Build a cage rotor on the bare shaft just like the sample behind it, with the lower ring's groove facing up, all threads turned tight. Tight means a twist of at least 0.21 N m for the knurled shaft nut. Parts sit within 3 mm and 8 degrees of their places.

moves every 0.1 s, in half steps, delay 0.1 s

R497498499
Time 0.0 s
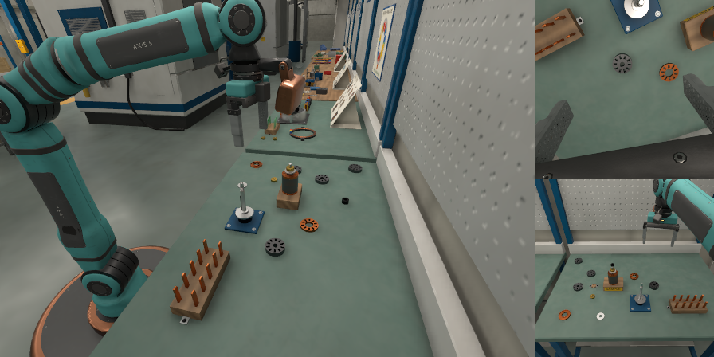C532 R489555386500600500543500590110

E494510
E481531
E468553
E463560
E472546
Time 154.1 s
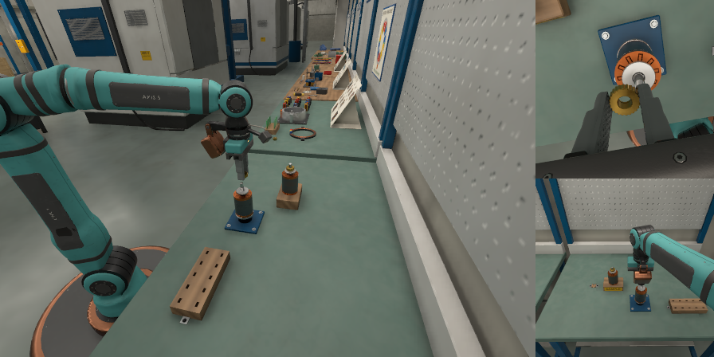C532 R477597408500600501478501402027

R493506487
hold
hold
hold
R500508500
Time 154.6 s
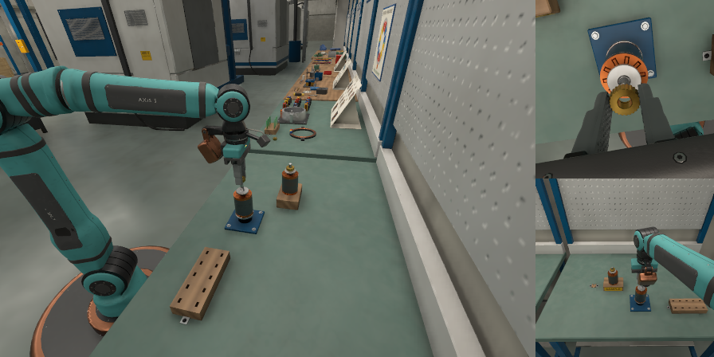C532 R476598405500600500482500402027

R500518500
R500528500
R498530498
R498522498
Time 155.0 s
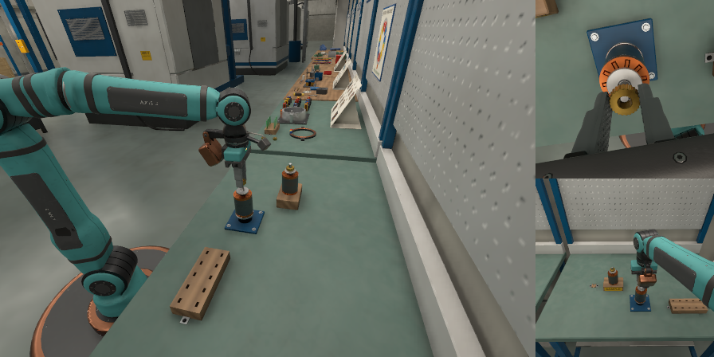C532 R476601405500600500481500402027

hold
hold
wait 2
R498498500500506500500
R498498500500518500500
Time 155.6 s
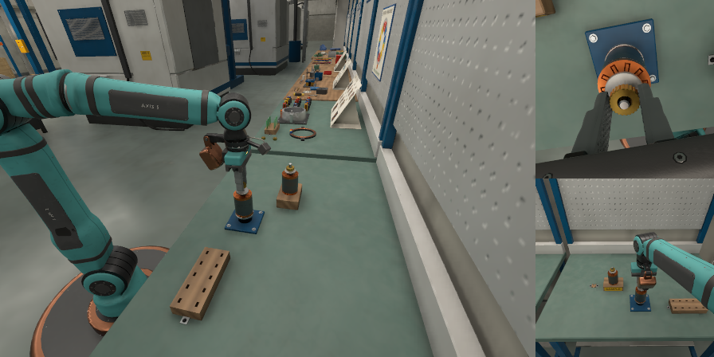C532 R476604405500600500481500402027

R498500500500538500500
R496500499500564500500
R496500499500586500500
R497498499500600500500
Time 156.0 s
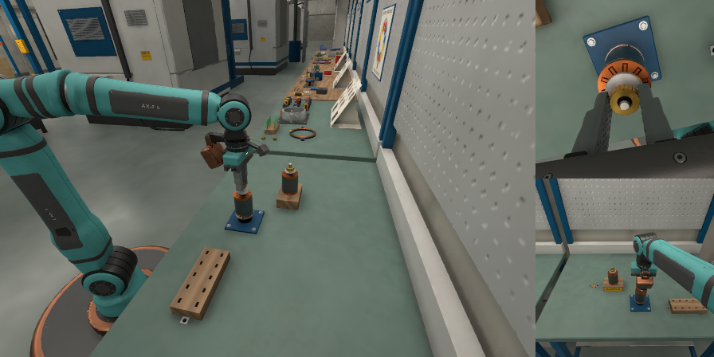C532 R476604405500600500466500406027

R497498499500604500500
R497500499500604500500
R497500500499604499500
R497500500498604499500
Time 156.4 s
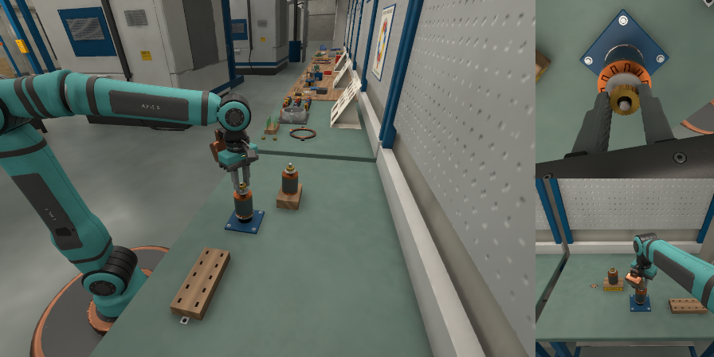C532 R476604405500600500422500437027

R498498499500606500500
R498498499501606498500
R498500499501606498500
R498500500500604498500
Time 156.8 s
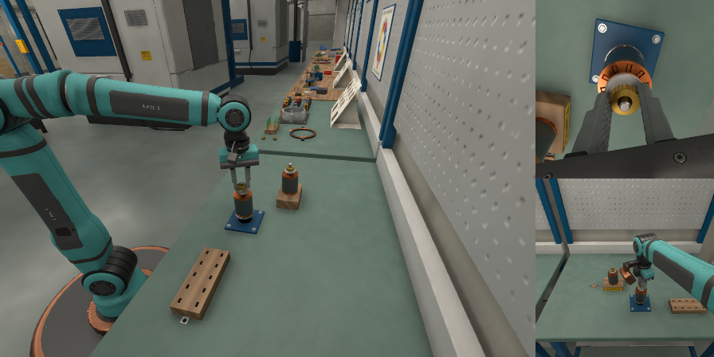C532 R476604405500600500401500489027

R498500500500604500500
R498500498500604500500
R497500499500606500500
R497498499500606500500
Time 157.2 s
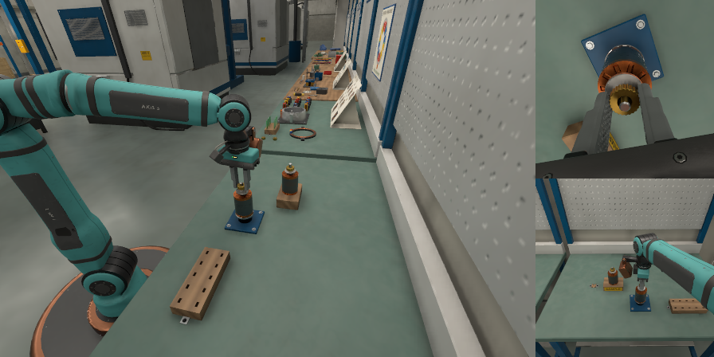C532 R476604405500600500410500544027

R497500499500606500500
R499500499500604500500
R498500499500604500500
R498500499500604500500
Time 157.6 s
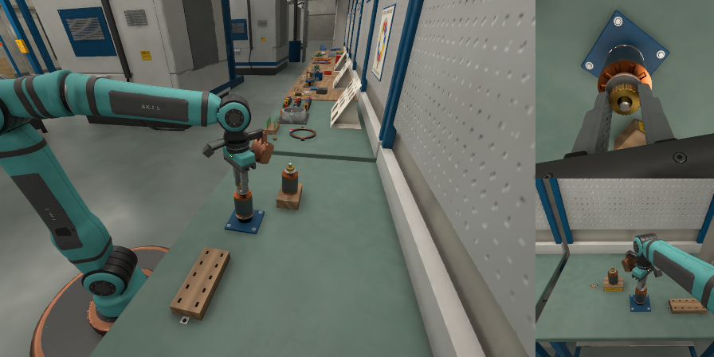C532 R476604405500600500448500585027

R498500499498606499500
R498498499498606499500
R498500500500606500500
R498498498500604500500
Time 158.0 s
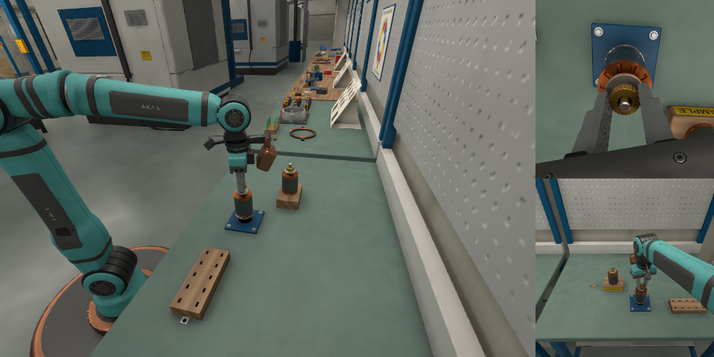C532 R476604405500600500502500600027

R498500498500604500500
R497500499498604501500
R499500498498606501500
R499498498498606501500
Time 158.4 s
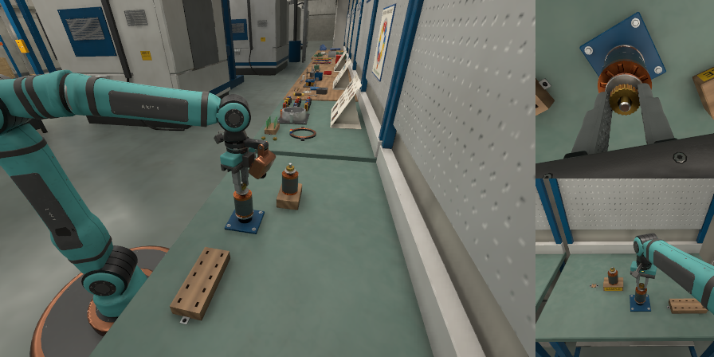C532 R476605405500600501555499583027

R499498499500606500500
R498500499500606500500
R498500499498604499500
R498500499498604499500
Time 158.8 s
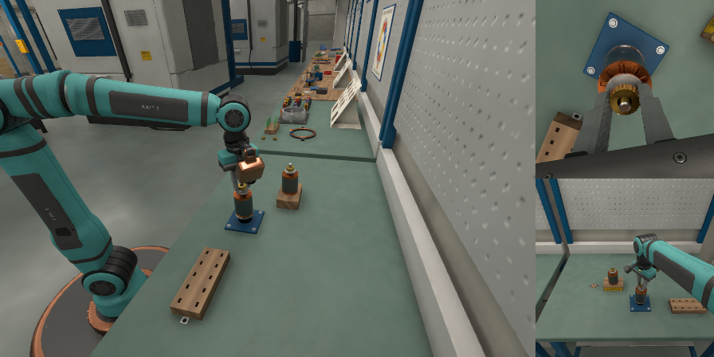C532 R476605405500600501592500540027

R499500498500604500500
R498498498500606500500
R498500498500606500500
R498500498500606500500
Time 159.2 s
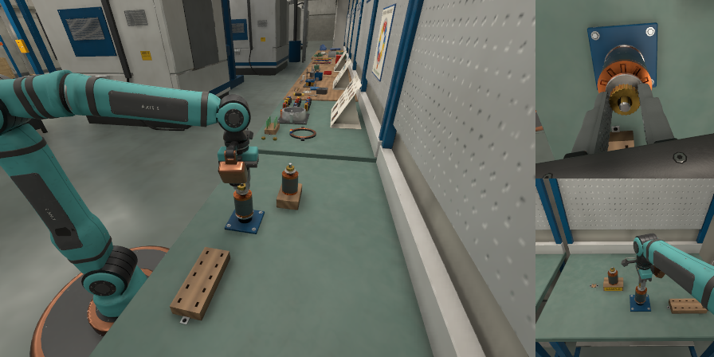C532 R476605405500600500599500485027

R498500499500604500500
R497498499500604500500
R497498499500604500500
R497500497500594500500
